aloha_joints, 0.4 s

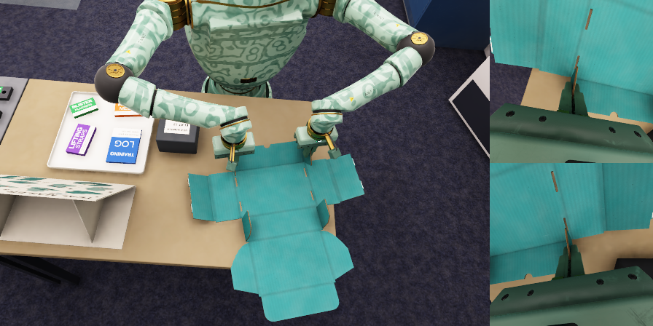R joints 112 33 -105 108 118 -90 102, 499 -121 826, 2 2 -100, -2 -100 -2, 2. L joints 113 30 -108 105 119 -89 99, 505 112 825, 1 -1 -100, -1 -100 1, 2. Torso joints 197. Base. Camera 971 -241 1745, -44 15 -88, 20 98 6
[1.977, 0.522, -1.878, 1.831, 2.083, -1.547, 1.729, 0.02, 1.950, 0.574, -1.841, 1.882, 2.055, -1.569, 1.782, 0.02, 0.197, 0.000, 0.000, 0.000]

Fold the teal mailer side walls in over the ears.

[2.016, 0.575, -1.918, 2.005, 2.051, -1.524, 1.904, 0.00, 1.954, 0.577, -1.845, 1.960, 2.044, -1.580, 1.767, 0.00, 0.197, 0.000, 0.000, 0.000]
